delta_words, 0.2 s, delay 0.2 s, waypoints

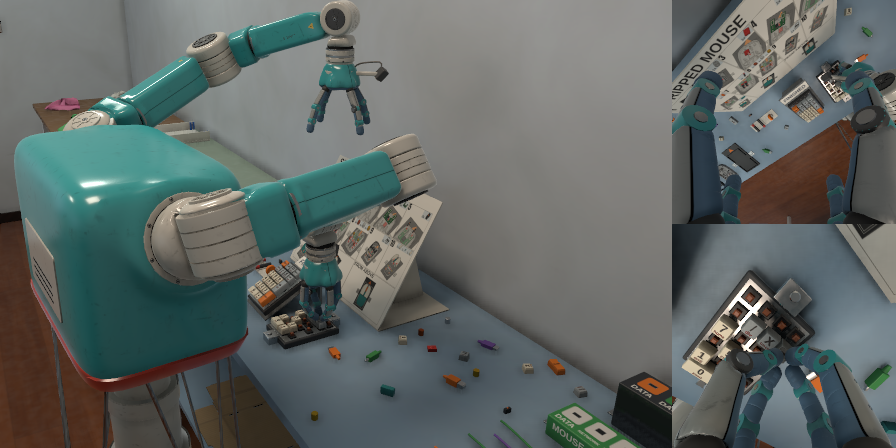R -25 650 1147, 1 100 0, 48 -1 -88, 8, tips 0 -10 123, 11 0 123, 0 11 123, -12 0 123. L 9 296 1336, 0 100 0, 57 0 -82, 126, tips 0 73 123, 73 0 123, 0 -73 123, -73 0 123. Base. Camera 702, 0 37 93, 100 -1 0

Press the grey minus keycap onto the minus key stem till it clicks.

R down 9 close 6t500501500i497500500m500498500r504500500 L right 0 tipaway 0 B500500500
